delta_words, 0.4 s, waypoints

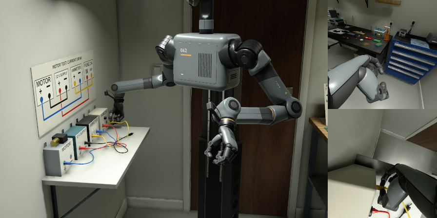R -334 646 2019, -38 60 -71, 33 80 50, 0, tips 17 33 107, 25 55 109, 6 45 63, -14 44 56. L 159 494 1087, -61 76 -23, -49 -14 86, 12, tips 17 -27 107, 26 -66 109, 6 -43 75, -13 -40 67. Base. Camera 1611, 0 27 96, 100 1 0

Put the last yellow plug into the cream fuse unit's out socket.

R left 9 up 1 away 1 tipaway 0t504514493i499485490m500500500r500500500 L left 1 open 1t500500500i500499499m500500500r500500499 B500500500
